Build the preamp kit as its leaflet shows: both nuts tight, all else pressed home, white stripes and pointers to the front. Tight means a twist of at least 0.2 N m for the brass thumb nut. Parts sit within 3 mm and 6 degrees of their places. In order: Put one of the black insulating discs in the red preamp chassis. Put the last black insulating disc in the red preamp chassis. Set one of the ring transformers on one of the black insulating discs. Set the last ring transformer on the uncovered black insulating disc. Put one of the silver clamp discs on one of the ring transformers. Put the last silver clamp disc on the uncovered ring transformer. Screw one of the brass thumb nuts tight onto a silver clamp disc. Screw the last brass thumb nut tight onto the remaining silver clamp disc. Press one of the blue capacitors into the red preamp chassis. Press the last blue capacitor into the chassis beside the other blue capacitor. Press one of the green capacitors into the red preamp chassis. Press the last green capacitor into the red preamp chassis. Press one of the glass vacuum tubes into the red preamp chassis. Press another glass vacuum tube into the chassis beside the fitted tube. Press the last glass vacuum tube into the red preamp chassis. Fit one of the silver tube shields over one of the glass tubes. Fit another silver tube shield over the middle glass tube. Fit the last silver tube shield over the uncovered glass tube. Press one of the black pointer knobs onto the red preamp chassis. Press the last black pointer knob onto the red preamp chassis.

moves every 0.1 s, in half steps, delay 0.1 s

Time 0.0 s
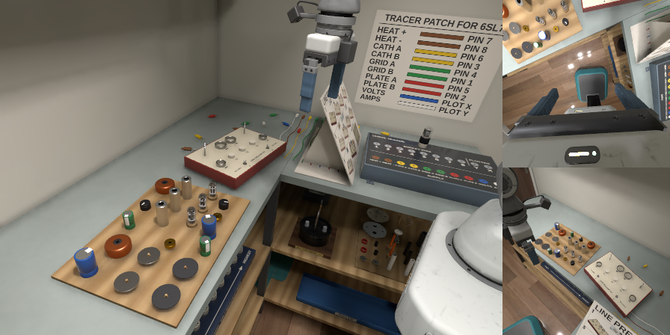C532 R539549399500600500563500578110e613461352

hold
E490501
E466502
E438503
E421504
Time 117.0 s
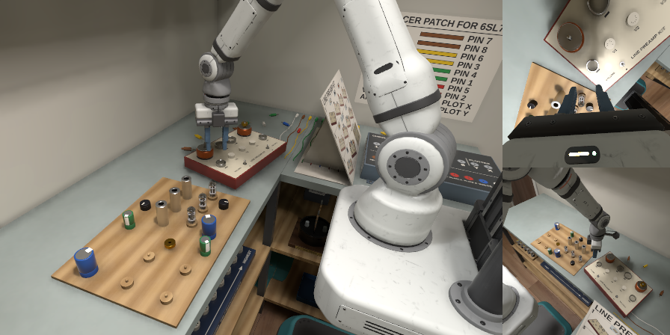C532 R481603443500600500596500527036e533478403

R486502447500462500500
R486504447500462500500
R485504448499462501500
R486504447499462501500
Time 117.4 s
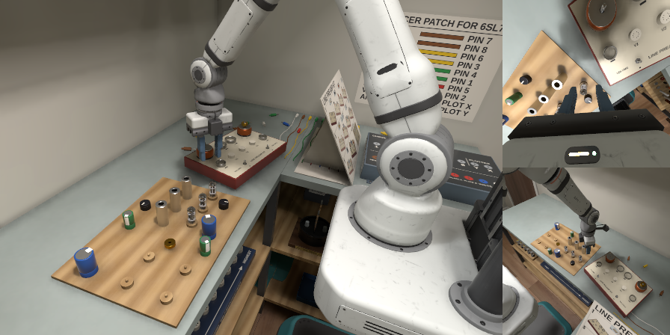C532 R478604431500600501584500554036e532477398

R486504447500464500500
R484504446500464500500
R485506448499462499500
R485506448499462499500
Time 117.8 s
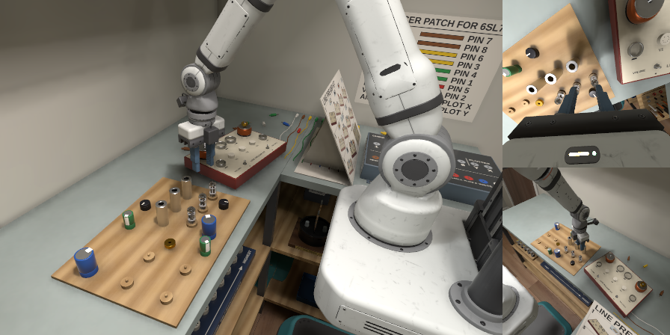C532 R474605420500600500566500575036e530477392

R485506448500462500500
R486508447499462501500
R486508447499462501500
R486508447500462500500
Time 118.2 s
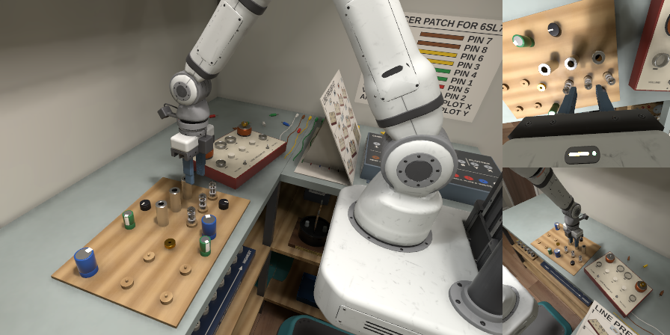C532 R471607408500600500542500591036e527477387

R486510447500462500500
R485512448500462500500
R486512450500462500500
R485512448500462500500
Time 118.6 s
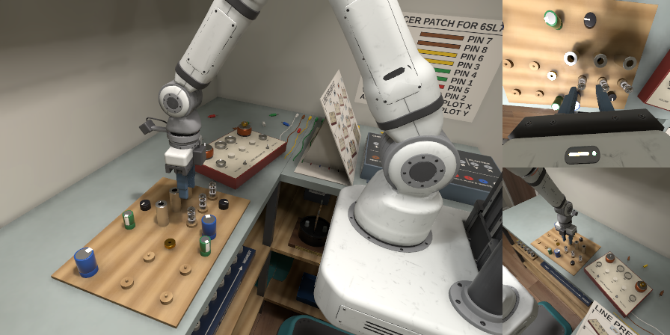C532 R468609397500600500514500599036e524478382

R486514450497462500500
R486518450497462500500
R486522450500464500500
R486524453500464500500
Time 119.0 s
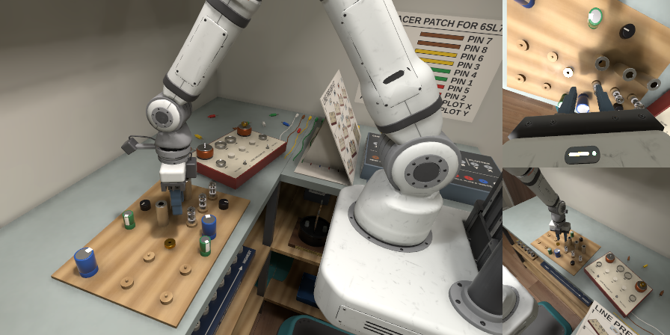C532 R464612386500600500485500599036e520480377

R488530457500466500500
R490536467499474501500
R495538476499484501500
R498524490
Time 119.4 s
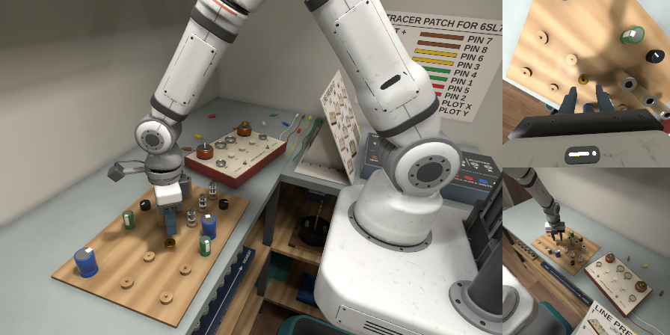C532 R461619376500600500461500592036e515484373

R500508497
hold
hold
R500520500
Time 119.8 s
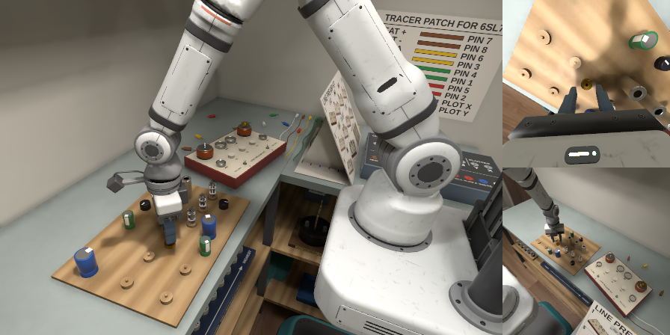C532 R461622375500600500459500591036e512486372

R501538501
R501540501
R500530500
R500516500
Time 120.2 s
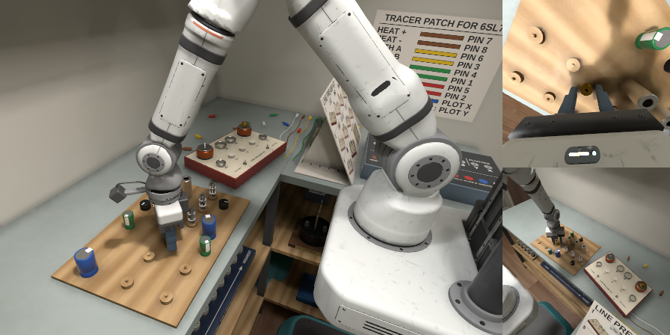C532 R461629375500600500459500591036e509489372

hold
hold
R501500501500500500481
hold
R500500500
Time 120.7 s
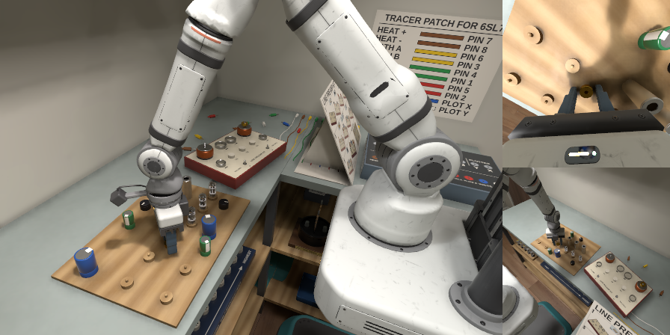C532 R461630375500600500459500591036e507491372

hold
hold
hold
R501476501
